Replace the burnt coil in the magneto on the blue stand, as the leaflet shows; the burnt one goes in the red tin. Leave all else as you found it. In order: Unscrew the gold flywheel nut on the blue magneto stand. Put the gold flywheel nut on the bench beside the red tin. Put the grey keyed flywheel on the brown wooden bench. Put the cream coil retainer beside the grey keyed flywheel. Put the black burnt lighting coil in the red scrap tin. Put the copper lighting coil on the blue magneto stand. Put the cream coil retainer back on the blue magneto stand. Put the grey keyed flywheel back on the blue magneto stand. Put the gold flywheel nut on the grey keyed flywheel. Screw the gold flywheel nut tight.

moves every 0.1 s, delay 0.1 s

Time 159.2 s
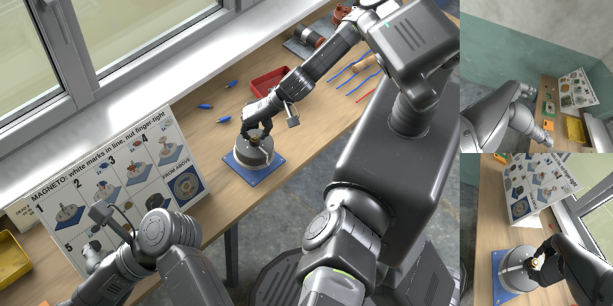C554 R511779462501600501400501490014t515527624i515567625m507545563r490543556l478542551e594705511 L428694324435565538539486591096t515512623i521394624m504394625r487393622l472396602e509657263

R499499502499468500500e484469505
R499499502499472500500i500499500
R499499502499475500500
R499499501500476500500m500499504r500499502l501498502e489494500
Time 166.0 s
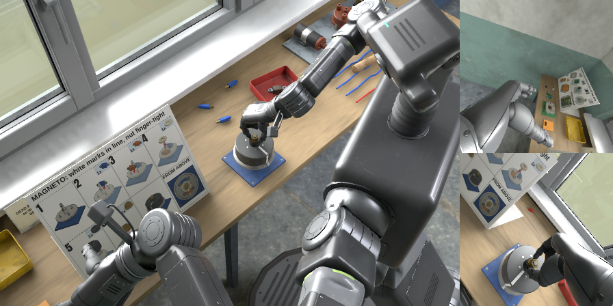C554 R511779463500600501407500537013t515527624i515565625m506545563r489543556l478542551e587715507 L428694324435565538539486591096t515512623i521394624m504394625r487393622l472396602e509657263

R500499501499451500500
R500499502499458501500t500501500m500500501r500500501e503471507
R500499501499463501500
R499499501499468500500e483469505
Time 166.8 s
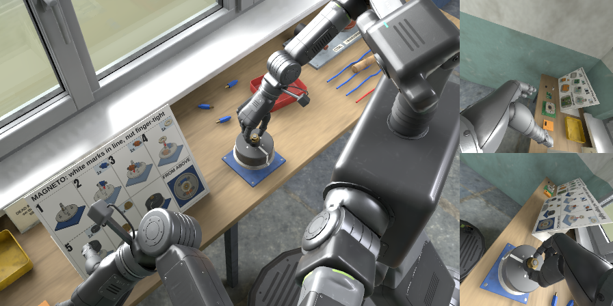C554 R511779463500600500423500436014t515527624i515567626m506546565r490541559l478542553e586691513 L428694324435565538539486591096t515512623i521394624m504394625r487393622l472396602e509657263

R500500501500469500500m500497505r501498503l501498504e498523497
R501499500499463500500m500499504r501498504
R501499500499458500500m500500505l501499503
R500499500500452500500m500500502r500500502
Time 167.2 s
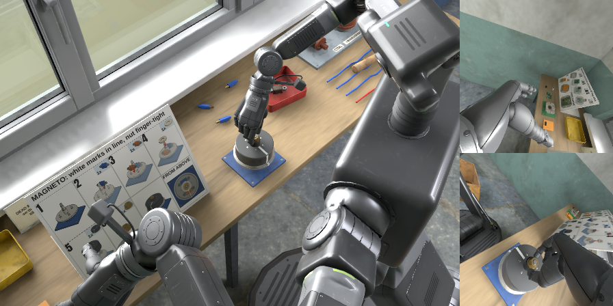C554 R511779463500600500461500408014t515526624i516568626m506543571r491539564l479539558e583696512 L428694324434565538539486591096t515512623i521394624m504394625r487393622l472396602e509657263

R499500500500447500500m500500502l500500501
R499500500500444500500r499501501e452506484
R500500500500444500500
R500499501501445500500r500501501e455498480
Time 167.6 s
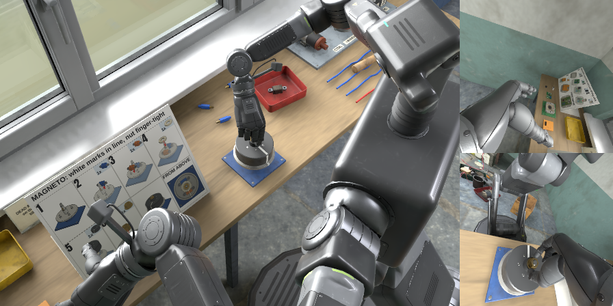C554 R510779463499600499537499407014t515526624i516568626m506543574r490540565l479539559e567701507 L428694325435565538539486591096t515512623i521394624m504394625r487393622l472396602e509657263

R500499501501445500500
R500500501501445500500e463495479
R501500501502445500500e465489479
R500500502502445500500
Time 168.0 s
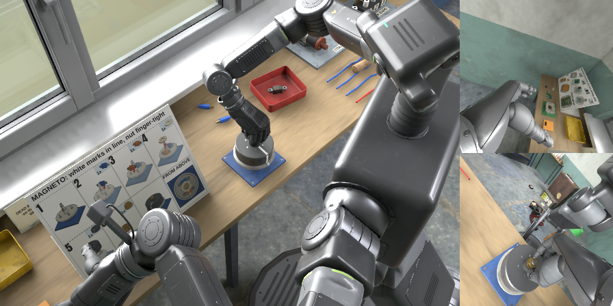C554 R510779462500600498593499462014t515526624i516568626m506543574r490540566l479539559e550700499 L427694324435565538539486591096t515512623i521394624m504394625r487393622l472396602e509657263

R500499502501452500500e478489485
R501500502501473500500
hold
hold
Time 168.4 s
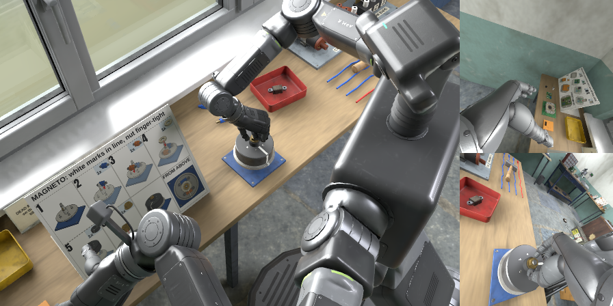C554 R510779463501600499599500515014t515526624i516568626m506543574r490540566l479539559e541696494 L427694324435565538539486591096t515512623i521394624m504394625r487393622l472396602e509657263

hold
hold
Rt500501500i500498500
R500500500500501500500t500504500i500495500
Ri500495500
